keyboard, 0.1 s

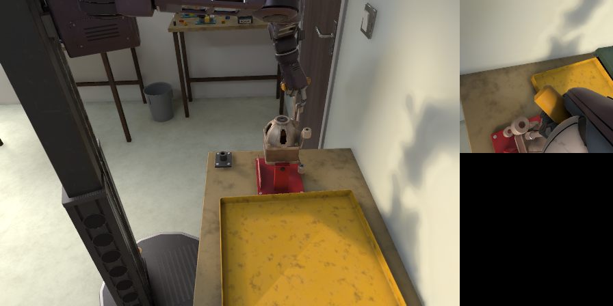R 172 490 890, -9 92 37, 53 36 -77, 55, tips 11 -11 103, 18 35 55, 3 80 105, -7 30 52, -16 27 51. Base. Camera 767, -3 62 78, 100 4 0

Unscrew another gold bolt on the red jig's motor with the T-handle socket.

> f1 s1
